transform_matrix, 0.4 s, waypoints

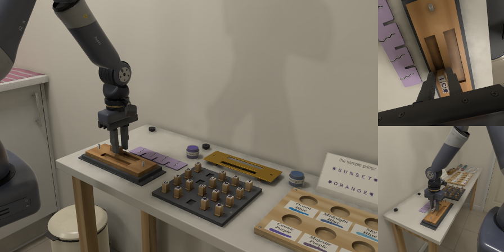R 456 42 47, 0 -1 -100, -99 -14 0, 25. Camera -95 -801 493, 66 66 -36, 71 -70 1
matrix: 0.137 -0.991 0.001 0.456 -0.991 -0.137 -0.009 0.042 0.009 0.001 -1.000 0.047; gripper: 0.025

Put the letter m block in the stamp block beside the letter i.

matrix: 0.137 -0.991 0.000 0.457 -0.991 -0.137 -0.008 0.042 0.008 0.001 -1.000 0.061; gripper: 0.026
